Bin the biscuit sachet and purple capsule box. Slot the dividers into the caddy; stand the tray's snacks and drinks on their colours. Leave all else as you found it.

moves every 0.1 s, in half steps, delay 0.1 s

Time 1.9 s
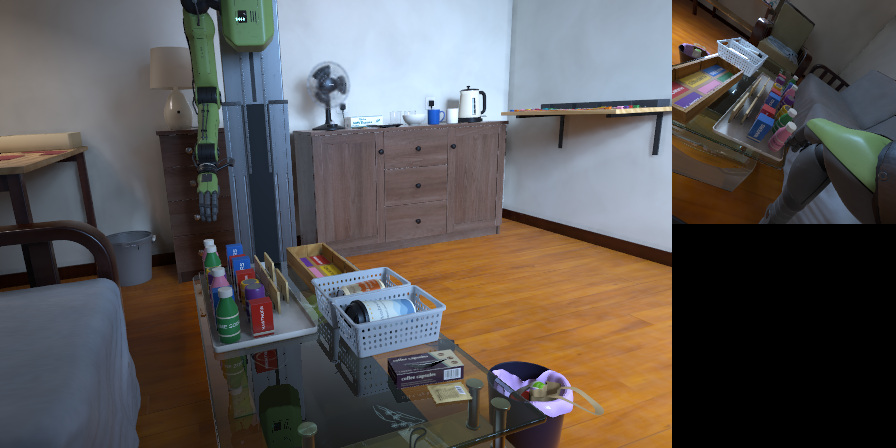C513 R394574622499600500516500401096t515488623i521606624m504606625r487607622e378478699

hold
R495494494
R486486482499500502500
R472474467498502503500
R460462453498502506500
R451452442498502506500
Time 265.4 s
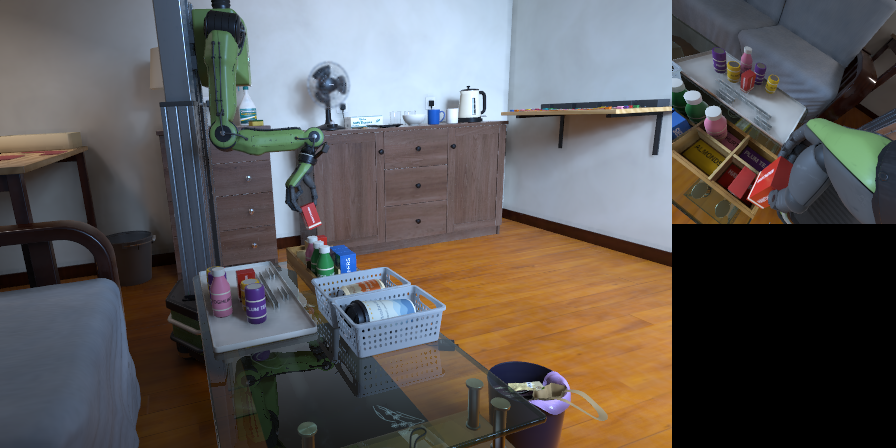C513 R472570616526597502412524459042t515517624i523574625m506575625r490542556e410510621

R510526503500510510500
R509522501500506510500
R510520500502502511500
R517528497503502517500
R522538497502502524500
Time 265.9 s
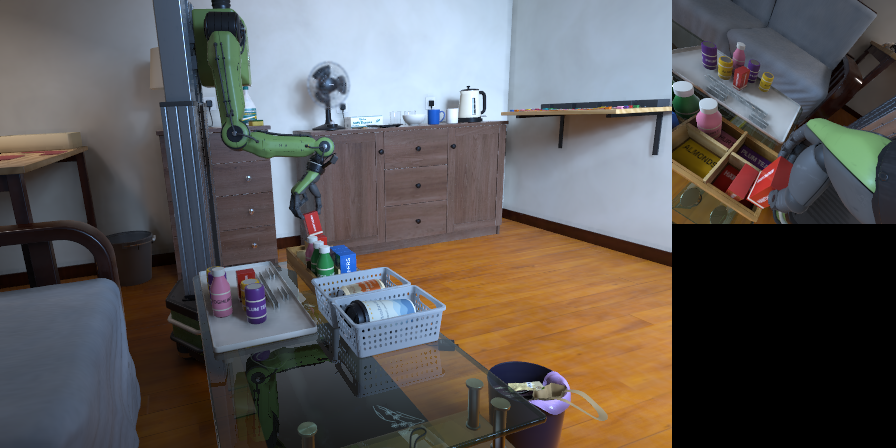C513 R475578616514599501407513464042t515517624i523574625m506575625r490542556e422511625

R522536497503504527500
R520528497504504525500
R511522498504502515500
R503522500
R498526499
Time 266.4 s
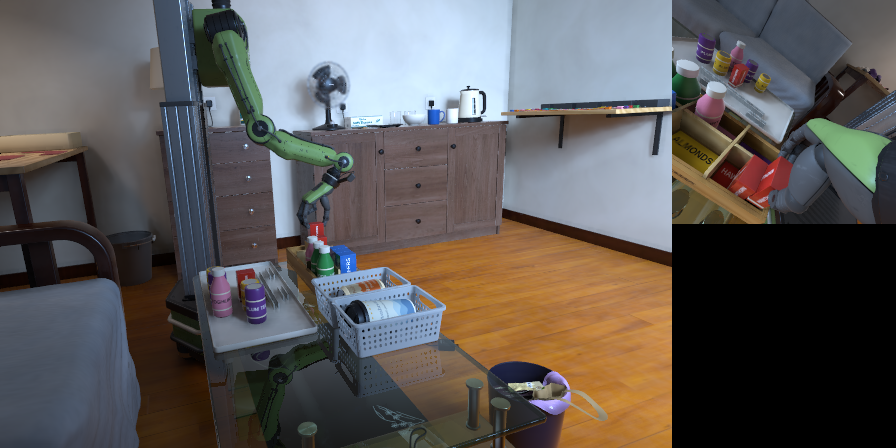C513 R478586616496600503406498467042t515517624i523574625m506575625r490542556e439507627

R500526500
R500528500
R498528499503500500500
R498524499
R500518500
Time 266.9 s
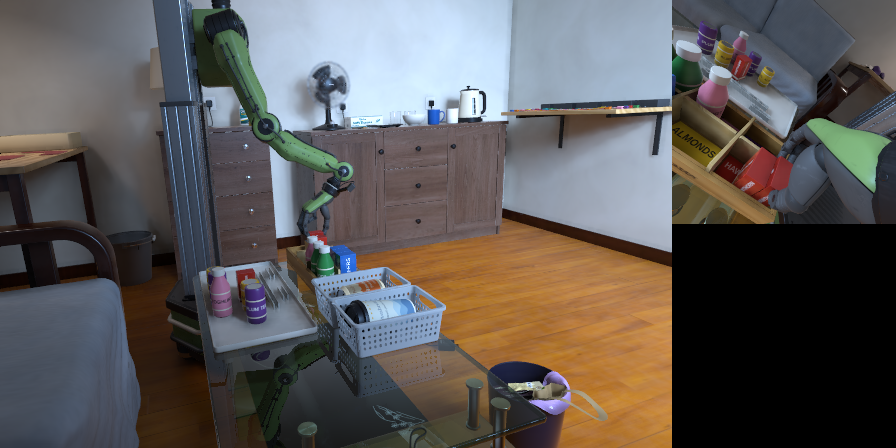C513 R478594616496600505406498467042t515517624i523574625m506575625r490542556e444506628

hold
hold
hold
R498502499t501506500i500497500m500497500
Rt500501500i500499500m500499500
R500500500t500499500i500502500m500502500
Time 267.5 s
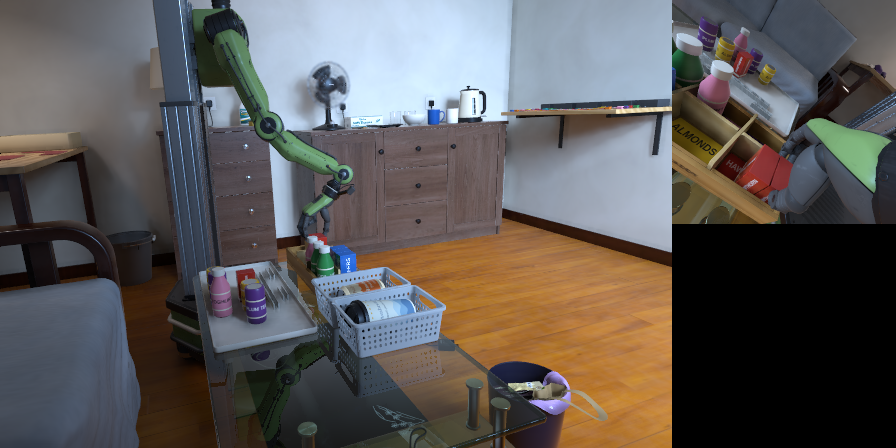C513 R478595616497600505406499467044t515516624i524575625m506575625r490542556e445505629

R500496500t500498500i500503500m500503500
R500486500499500502500t500497500i500504500m500504500
R498476499t500494500i500506500m500506500r500499502
R500466493499498502500t500496500r500499505
R499460482498494499500r500498506
R490466453499486494500r500499506
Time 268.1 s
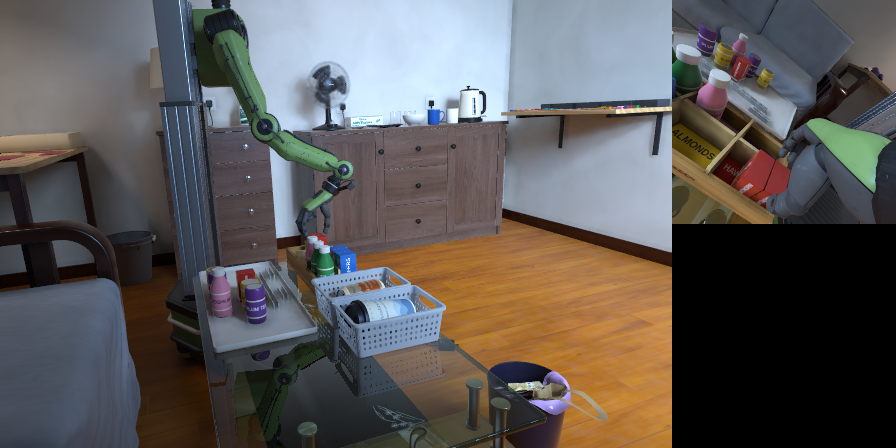C513 R478590615496600504406497466056t514511624i524582625m506582625r490542559e441506627

R483476425499476492500i500501500r500499504
R482484410498470489500r500500503
R481488407497466490500
R478490407494466491500
R479490413494466491500
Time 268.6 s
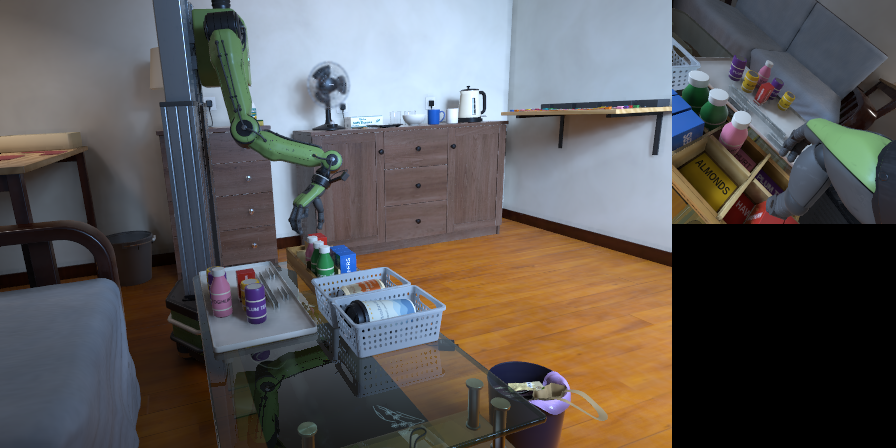C513 R474583593503600502418504443057t514511624i524583625m506583625r490540566e423507611

R479488417494466491500
R478488422493466492500
R477488426493466492500
R479488430493464492500
R480488433492464494500
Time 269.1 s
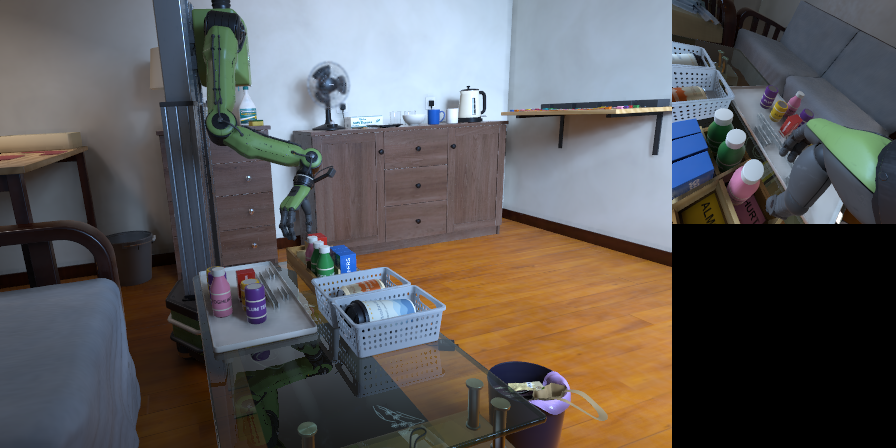C513 R469581574510599499438505421057t514511624i524583625m506583625r490540566e412503600

R478488435492466494500
R479488437494466495500
R478488439492466497500
R476486441494466498500
R478486442494466498500
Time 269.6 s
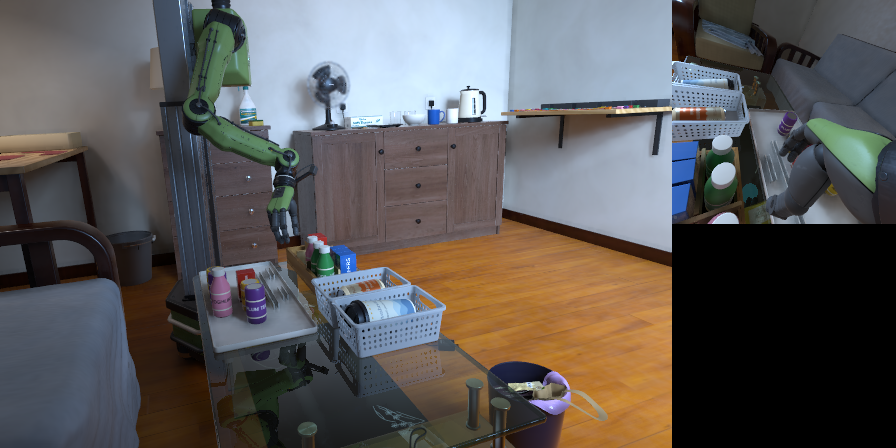C513 R462577554516599496471501404057t514511624i524583625m506583625r490540566e397490584

R480490446496466499500
R483498453497470500500
R488510466500480500500
R493518480502490501500
R497514490
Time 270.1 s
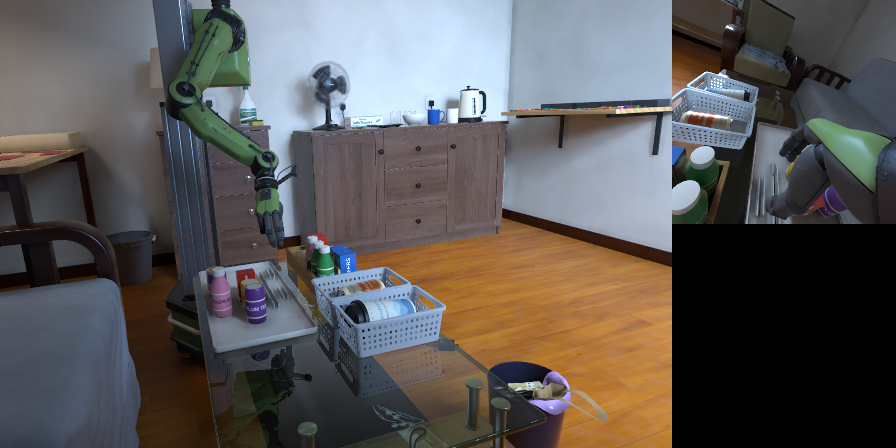C513 R458578543517599498497499400057t514511624i524583625m506583625r490540566e394483578

hold
hold
hold
B500500496
B500500483
R498500499 B500500464
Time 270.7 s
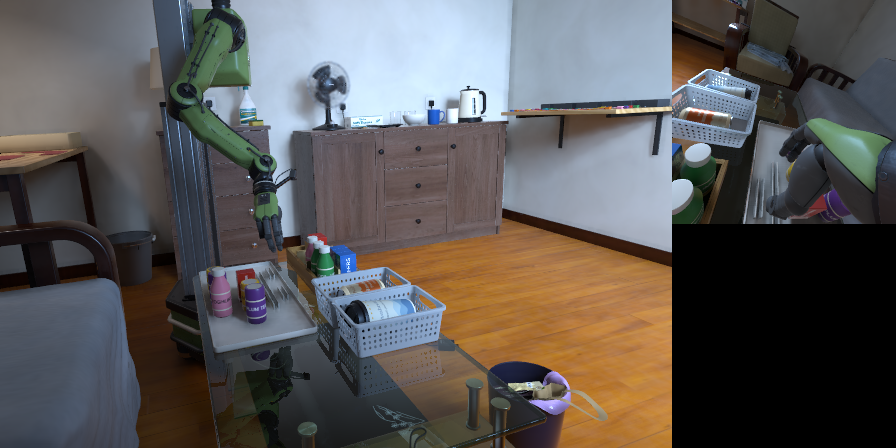C513 R456579541516599499496499400057t514511624i524583625m506583625r490540566e392484578

B500500448
R496500499 B500500439
B500500438
B500500444
B500500456
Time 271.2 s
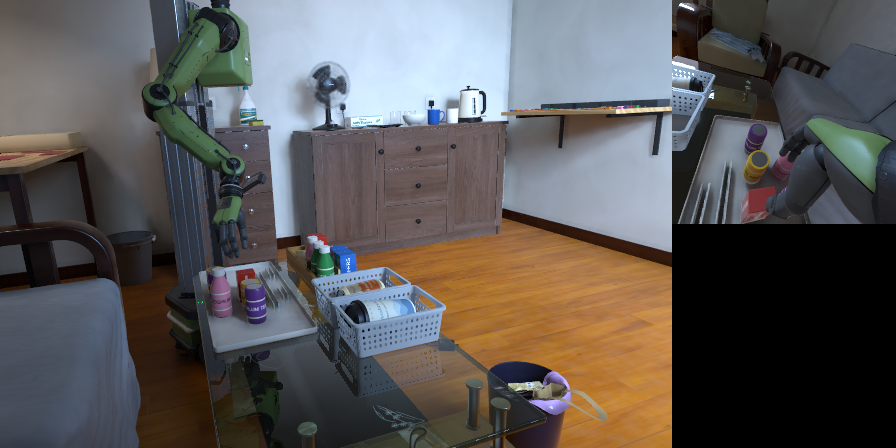C513 R430579532516599496478499402057t514511624i524583625m506583625r490540566e375484579

B500500473
R503498500 B500500490
R504498501
hold
hold
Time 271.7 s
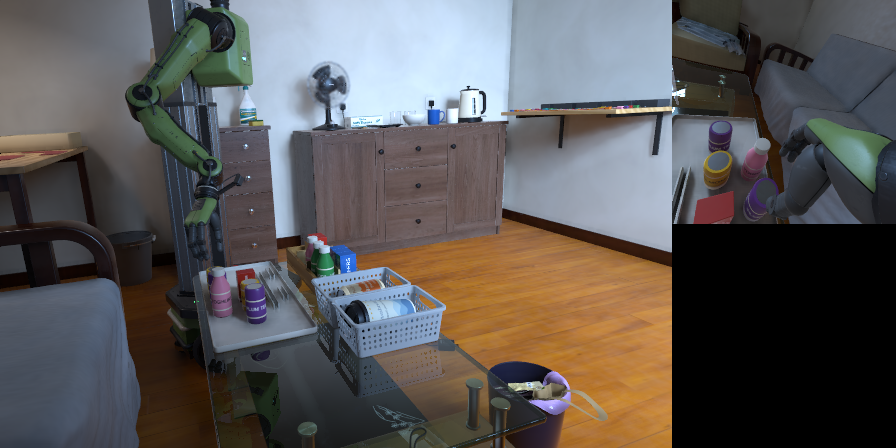C513 R416579529515599494469499405057t514511624i524583625m506583625r490540566e366484581

hold
R502512501501500498500
R505528504504502498500
R505546504506502499500
R504556501507502500500
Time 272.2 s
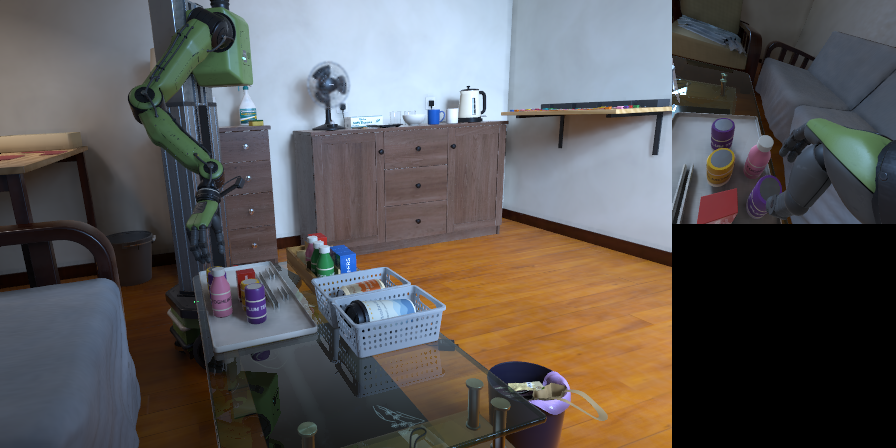C513 R417583529516599496469501405057t514511624i524583625m506583625r490540566e369488584

R502550501506502502500
R502538501
R500526500503500502500
R498520499
R500510497
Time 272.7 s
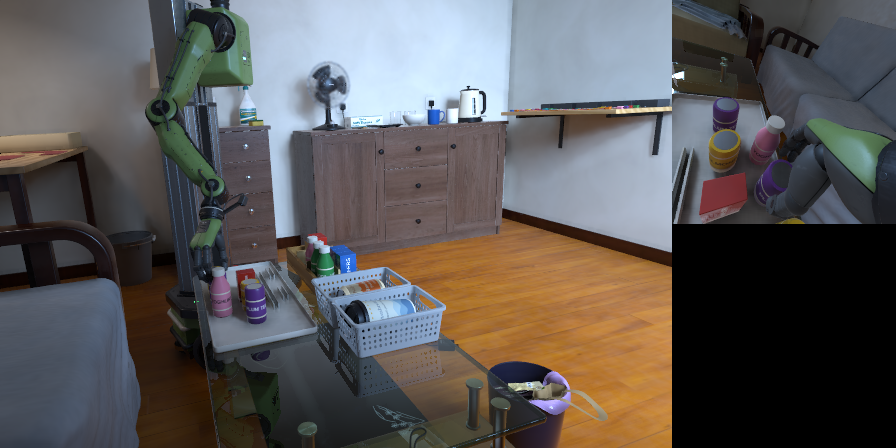C513 R418594530515599501468506405057t514511624i524583625m506583625r490540566e378495588

R500502500500502500500
hold
R500500500
hold
hold
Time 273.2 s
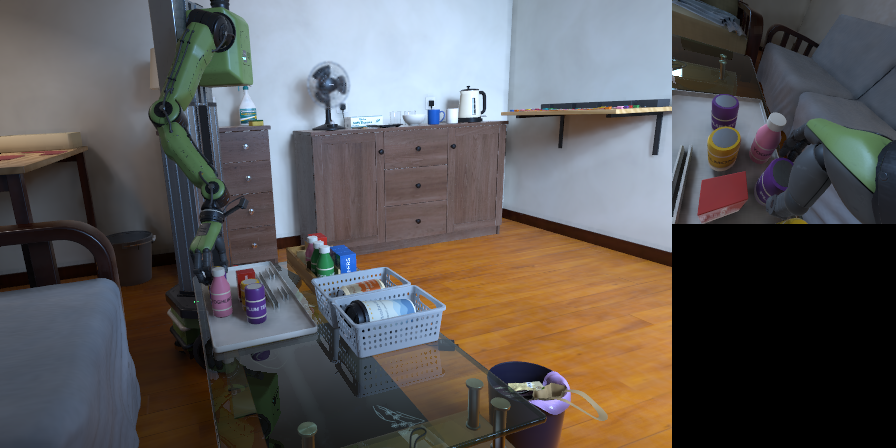C513 R418595529515599501467506406057t514511624i524583625m506583625r490540566e378495588

Rt501505500i500496500m500496500
Ri500495500m500495500
Rt500505500i500495500m500495500
Rt500504500i500495500m500495500
Rt500504500i500495500m500495500
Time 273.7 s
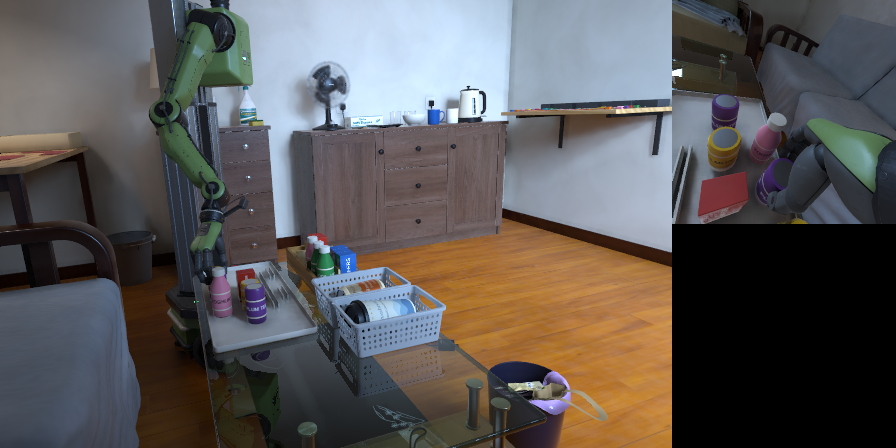C513 R418595529515599501467506406046t515516624i524577625m506577625r490540566e378495588

Rt500504500i500495500m500495500
Rt500499500i500495500m501500500
Rt500501500i500499500m500499500
Rt500507499i500498499m500496499
Rt501514498i499496499m500493498r500500497
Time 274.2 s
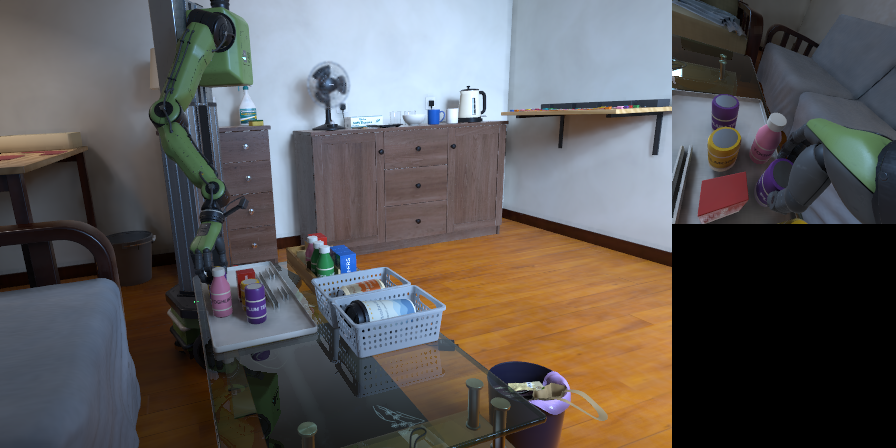C513 R418595529515599501467506406043t515516624i524573625m506574626r490540566e378495588

R499498502t501516498i499494499m500493498
R500488503498498499500m500493498r500500497
R500472503i499493499m500492498r500500497
R499450504494498498500
R503430510492494497500t500510498i500495499m500494498r500500497
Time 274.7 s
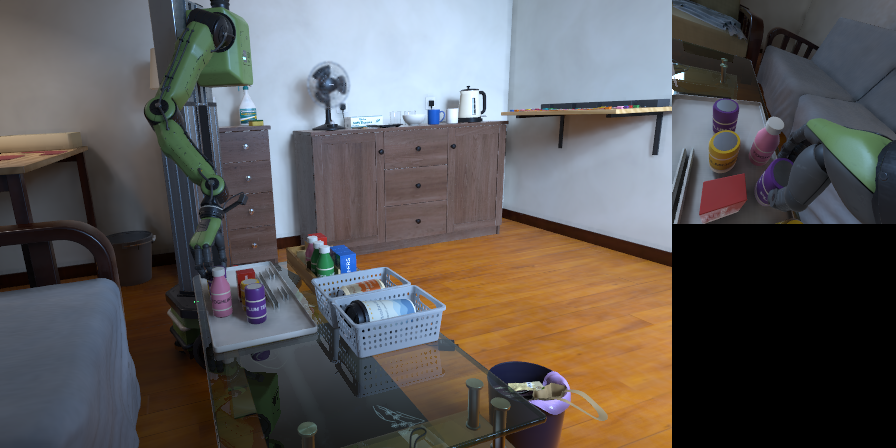C513 R417589530516599499468504405041t515518625i523573625m506574626r490540561e372491586

R512416521494488495500t500512498i500494499m500493498r500500497
R521412533495482494500t500513498m500492498
R533422546498474496500t501515497i499493499r500501498
R542438555501468498500r500501498
R545458560504466501500
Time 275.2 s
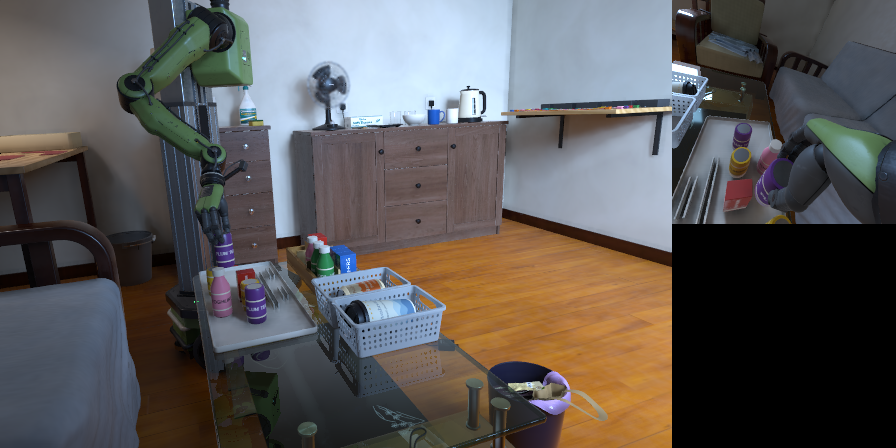C513 R424568539519598499488502401041t515518624i524573625m506574626r490541557e361475576

R543474563506464502500r500501499
R544486565506464502500
R543496566506464502500
R547504569505464504500
R545508570503464502500
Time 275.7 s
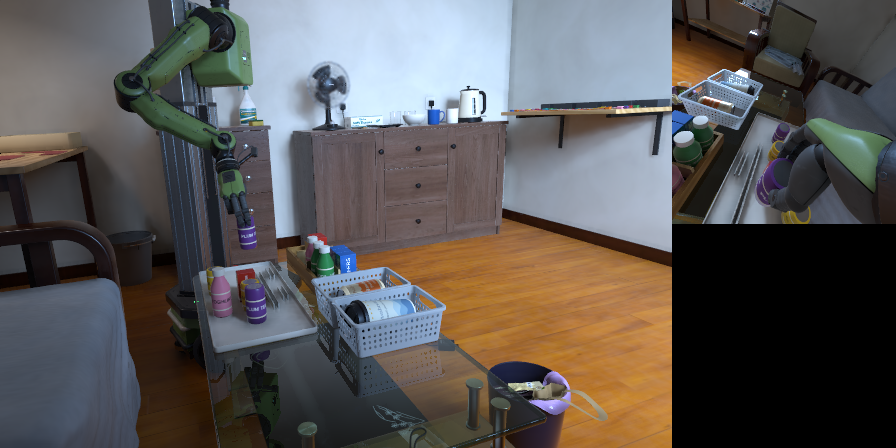C513 R437565557515598510521506402041t515518624i524573625m506574626r490542556e360478580

R546508573503464502500
R543508576502464501500
R545508577502464501500
R544510579500464500500
R541510582500464500500
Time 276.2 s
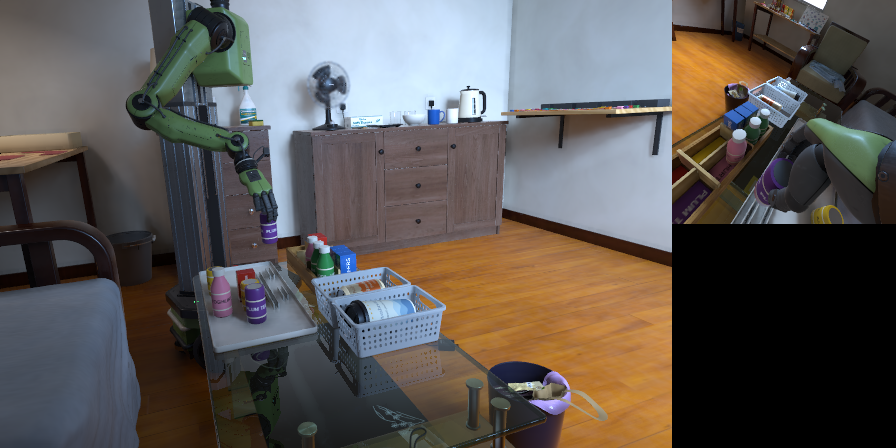C513 R448567575509598515550508414041t515518624i524573625m506574626r490542556e361489590

R540510584500464500500
R541508587498464499500
R540508588498464499500
R536508586498466499500
R534508579497470498500
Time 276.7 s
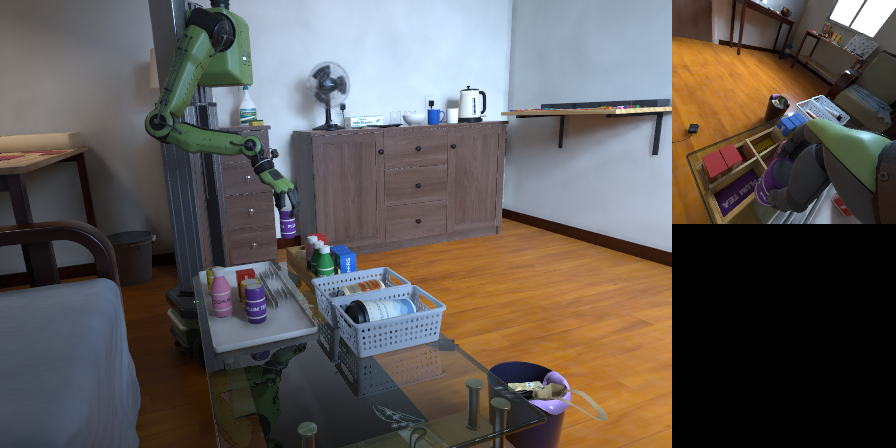C513 R460569600504599515577507437041t515518624i524573625m506574626r490542556e367503613

R524506562498476499500
R517504542497484500500
R508502523
R501500508500498500500
hold
